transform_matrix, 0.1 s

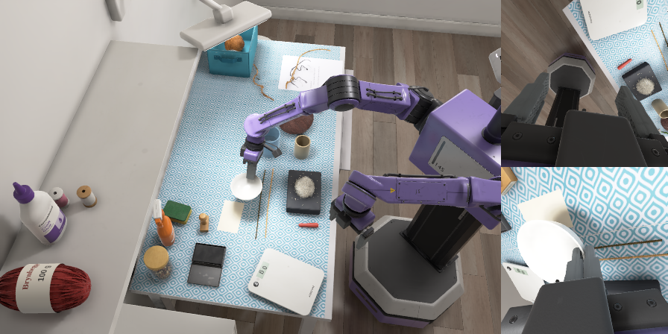R 537 -501 104, 30 21 -93, -76 -55 -36, 5. L 538 -56 386, 0 0 -100, 0 -100 0, 94. Camera 1051 233 1488, -32 -46 -83, -80 59 -2
right matrix: 0.584 -0.755 0.297 0.537 -0.811 -0.546 0.208 -0.501 0.005 -0.362 -0.932 0.104; gripper: 0.005
left matrix: 1.000 0.000 -0.001 0.538 0.000 -1.000 0.001 -0.056 -0.001 -0.001 -1.000 0.386; gripper: 0.094

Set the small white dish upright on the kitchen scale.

right matrix: 0.685 -0.676 0.270 0.562 -0.728 -0.637 0.252 -0.431 0.001 -0.369 -0.929 0.107; gripper: 0.000
left matrix: 1.000 0.000 0.000 0.538 0.000 -1.000 0.000 -0.056 0.000 0.000 -1.000 0.386
